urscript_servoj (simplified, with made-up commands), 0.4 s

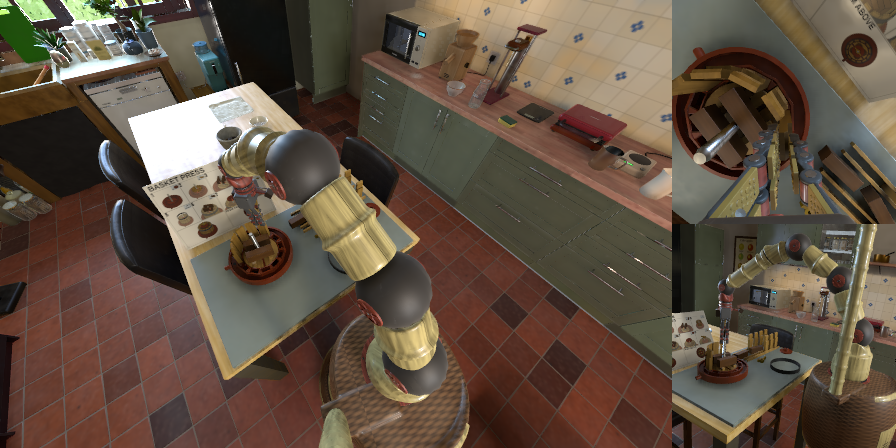R joints -24 28 21 77 0 53 -41, 636 278 177, 0 0 -100, 91 -42 0, 9. Torso joints 356. Base. Camera 47 172 911, 53 -19 -82, -33 -94 0
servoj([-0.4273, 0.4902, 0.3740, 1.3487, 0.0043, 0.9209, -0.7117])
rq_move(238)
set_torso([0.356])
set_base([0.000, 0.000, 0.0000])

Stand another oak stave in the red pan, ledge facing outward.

servoj([-0.4271, 0.5041, 0.3841, 1.3484, 0.0057, 0.8971, -0.7126])
rq_move(254)
